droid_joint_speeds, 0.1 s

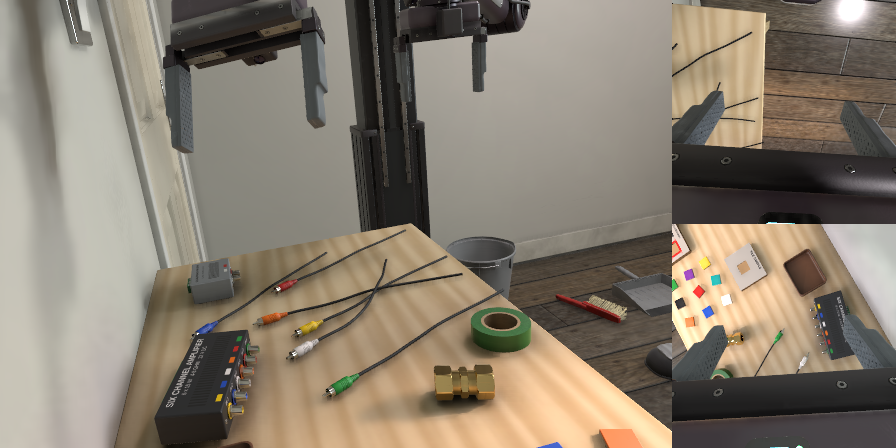R joints 62 42 -64 55 -51 -28 -70, 707 -384 264, 49 -12 -86, -42 -90 -11, 110. L joints 6 -5 -44 101 3 -108 42, 371 -60 236, 0 0 -100, 0 100 0, 110. Torso joints 945. Camera 1155 -406 317, -93 18 -32, 23 97 -11

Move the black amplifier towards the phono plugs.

[0.21, 0.21, -0.24, -0.14, -0.30, 0.32, -0.42, 0.00, 0.00, 0.00, 0.01, -0.01, 0.00, 0.01, -0.01, 0.00, 0.004]
